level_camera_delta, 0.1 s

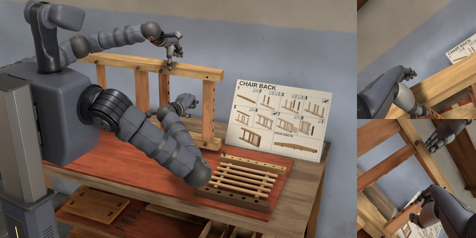R 42 770 1671, 47 71 53, 15 -65 74, 14, tips 15 26 124, 15 67 125, 6 44 74, -10 40 66, -21 39 60. L -21 599 1799, 16 97 19, -40 24 -89, 90, tips 15 5 124, 21 -99 126, 4 -99 125, -13 -100 122, -28 -99 105. Base. Camera 1000, 0 43 90, 100 1 0

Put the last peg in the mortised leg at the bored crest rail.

R528525487485504510501t500500501i499500501m500500499r500500500l500500500 L539502481500500500492t500494500i500505500m500505500r500504500l500503501 B500500500
